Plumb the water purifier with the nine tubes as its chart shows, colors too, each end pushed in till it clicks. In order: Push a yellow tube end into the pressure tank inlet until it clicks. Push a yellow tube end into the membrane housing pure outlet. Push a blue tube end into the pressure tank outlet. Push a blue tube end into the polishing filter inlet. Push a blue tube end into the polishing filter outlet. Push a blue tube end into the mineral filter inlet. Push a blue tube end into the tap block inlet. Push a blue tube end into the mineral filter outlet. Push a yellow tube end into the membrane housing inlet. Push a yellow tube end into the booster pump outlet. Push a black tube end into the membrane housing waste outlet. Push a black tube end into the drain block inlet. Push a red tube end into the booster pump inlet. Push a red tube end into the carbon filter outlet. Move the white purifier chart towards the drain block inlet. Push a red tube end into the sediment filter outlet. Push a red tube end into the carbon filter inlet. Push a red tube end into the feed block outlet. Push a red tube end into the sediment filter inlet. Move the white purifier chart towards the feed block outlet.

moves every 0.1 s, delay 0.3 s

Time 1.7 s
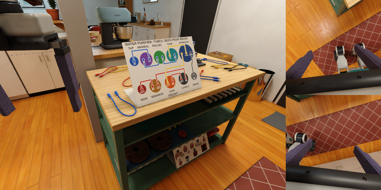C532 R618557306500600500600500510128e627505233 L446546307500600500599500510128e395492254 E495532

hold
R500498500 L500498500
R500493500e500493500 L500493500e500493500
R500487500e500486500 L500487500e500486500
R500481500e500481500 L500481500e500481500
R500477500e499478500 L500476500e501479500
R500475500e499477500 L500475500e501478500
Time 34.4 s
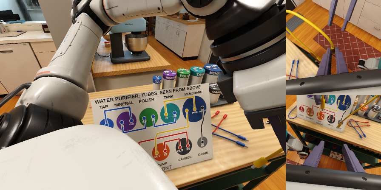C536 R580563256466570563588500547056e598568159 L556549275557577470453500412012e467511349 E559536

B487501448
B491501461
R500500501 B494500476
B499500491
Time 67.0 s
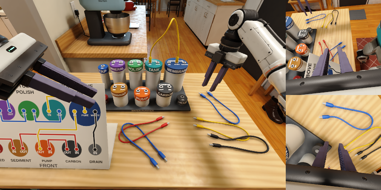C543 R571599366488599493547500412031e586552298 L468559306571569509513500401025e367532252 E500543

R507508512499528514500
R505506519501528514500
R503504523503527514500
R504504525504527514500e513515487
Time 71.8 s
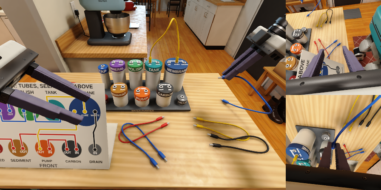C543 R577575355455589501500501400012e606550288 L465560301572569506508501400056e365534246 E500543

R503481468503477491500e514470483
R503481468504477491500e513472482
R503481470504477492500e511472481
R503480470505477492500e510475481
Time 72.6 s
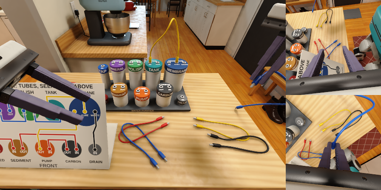C543 R580559327487599491565501424012e620524273 L465560301572569506508500400056e365534246 E500543

R487488484508478495500e502484486
R476493491508478496500e498488495
R468497497509477497500e495492503
R464499500509477498500
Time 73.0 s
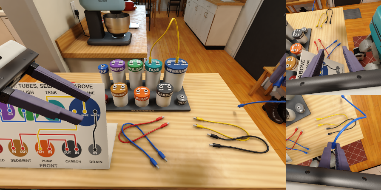C543 R580551316499600501587501451012e624516263 L465560301572569506508501400056e365534246 E500543

R463499500510478499500
R463499500510478500500
R462499499510477500500
R462499499510477501500
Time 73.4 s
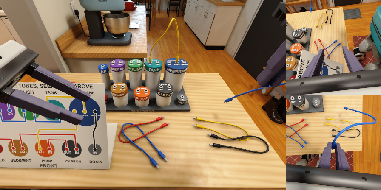C543 R567549313502599515599500484012e622512263 L465560301572569506508500400056e365534246 E500543

R461499500510478503500e496497504
R461499499509478504500e497501505
R461498498509477504500e497505508
R460498499509477505500
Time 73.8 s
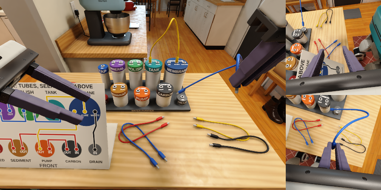C543 R548549312493595531597500523012e619510267 L465560301572569506508501400056e365534246 E500543

R460498499509477506500
R461499499509477506500
R462498501508478507500
R464498505507478508500
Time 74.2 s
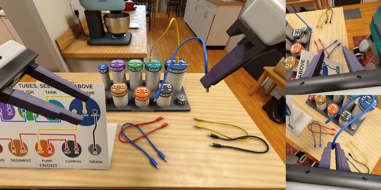C543 R533548312477590538586500551012e618512270 L465560301572569506508501400056e365534246 E500543

R467498509506479508500
R475499509504484506500e499510507
R484499506503490505500
R493499502502495503500
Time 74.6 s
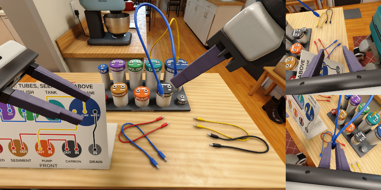C543 R516547312456582536563500577012e616516274 L465560301572569506508501400056e365534246 E500543

R499499501
hold
R500500500
hold
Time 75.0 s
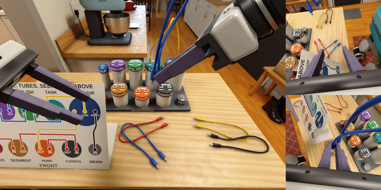C543 R508547315444577531549500587012e615519277 L465560301572569506508501400056e365534246 E500543

hold
hold
hold
hold
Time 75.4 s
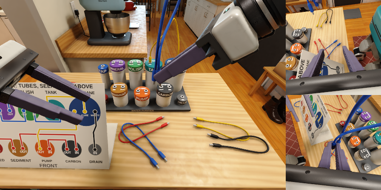C543 R508547315444576531549500587012e615519277 L465560301572569506508501400056e365534246 E500543

R501500499498500499500
R501500497495501499500
R502500496491502498500
R504501495489502497500
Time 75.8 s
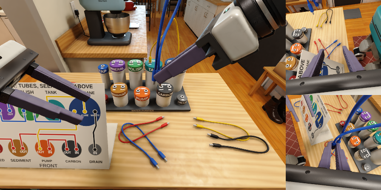C543 R508547315444576531549500587012e615519277 L465560301572569506508501400056e365534246 E500543

R504501494488501497500
R504501494488501498500
R503500495490501498500
R502500497493501499500
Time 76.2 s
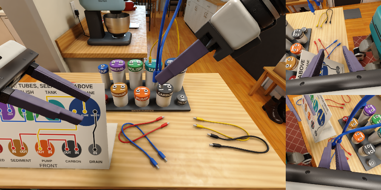C543 R509547313447582523551509586012e613518279 L465560301572569506508501400056e365534246 E500543

R501500498
hold
hold
hold
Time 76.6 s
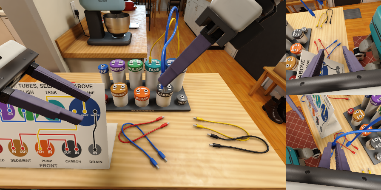C543 R510547311449585511552521583012e611518281 L465560301572569506508501400056e365534246 E500543

hold
hold
hold
hold
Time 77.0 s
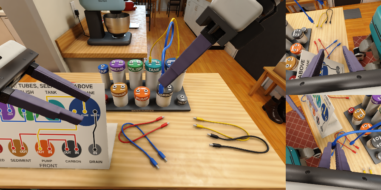C543 R511547311449585511552521583012e611518281 L465560301572569506508501400056e365534246 E500543

hold
hold
hold
hold
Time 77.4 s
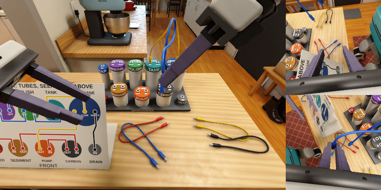C543 R511547311449585511552521583012e611518281 L465560301572569506508501400056e365534246 E500543

hold
hold
hold
hold
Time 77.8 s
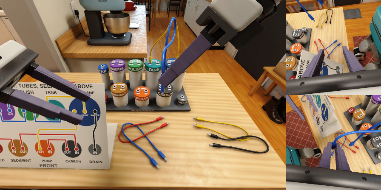C543 R511547311449585511552521583012e611518281 L465560301572569506508501400056e365534246 E500543

hold
hold
hold
hold
hold
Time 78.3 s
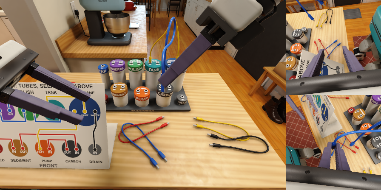C543 R511547311449585511552521583012e611518281 L465560301572569506508501400056e365534246 E500543

hold
hold
hold
hold
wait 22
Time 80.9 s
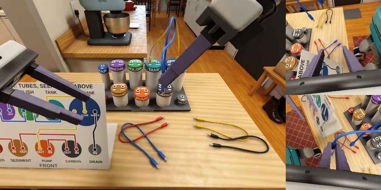C543 R511547311449585511552521583012e611518281 L465560301572569506508501400056e365534246 E500543

hold
hold
hold
hold
